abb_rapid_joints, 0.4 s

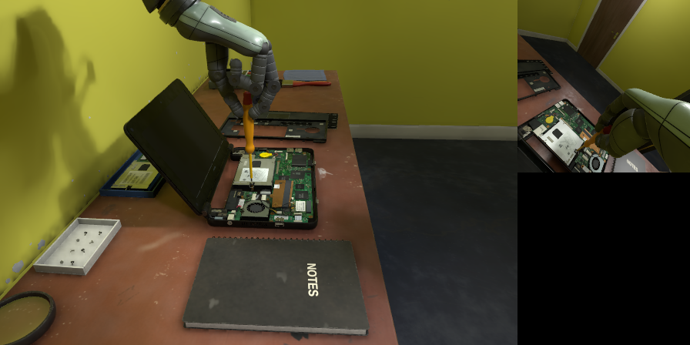R joints -76 46 25 -16 -109 156, 271 480 165, 0 -7 -100, 17 -98 7, 4, tips 19 45 148, 30 66 150, 7 69 150, -14 52 67. Torso joints 818. Camera -289 379 359, 86 13 -49, 13 -99 -4
MoveAbsJ [-76.2,46.5,24.7,-15.6,-109.0,155.8], vmax, fine, tool0;
g_MoveTo 3.5;
Set_thumb [19.1,44.7,148.2];
Set_index [30.4,65.8,149.6];
Set_middle [7.1,68.9,149.5];
Set_ring [-13.5,51.8,67.4];
Set_torso [818.4];

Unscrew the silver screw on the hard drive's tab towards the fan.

MoveAbsJ [-76.2,46.2,25.2,-15.6,-109.3,155.8], vmax, fine, tool0;
g_MoveTo 0.0;
Set_thumb [20.1,55.8,144.2];
Set_index [29.4,59.8,147.6];
Set_middle [8.1,61.9,146.5];
Set_ring [-13.5,51.4,67.7];
